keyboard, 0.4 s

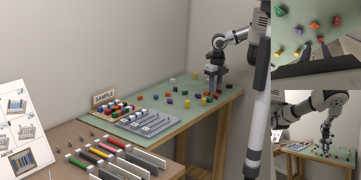R 383 641 1692, 0 100 0, 85 0 53, 35. Base. Camera 701, 0 36 93, 100 -1 0

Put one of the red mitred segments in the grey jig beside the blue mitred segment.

> d11 f6 w7 q2
